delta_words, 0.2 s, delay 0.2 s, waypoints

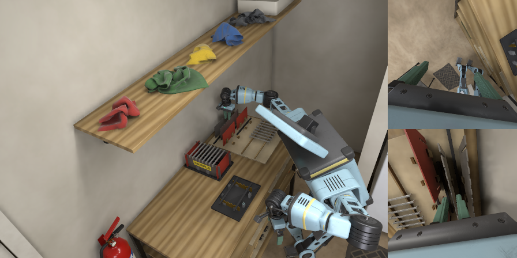R 75 1306 1760, 0 100 1, -82 0 57, 20. L 198 1190 734, 0 100 0, -11 0 99, 110. Base. Camera 2275, -8 62 78, 99 14 0

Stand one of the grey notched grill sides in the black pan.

R down 42 near 2 tipaway 0 L right 0 B500500500
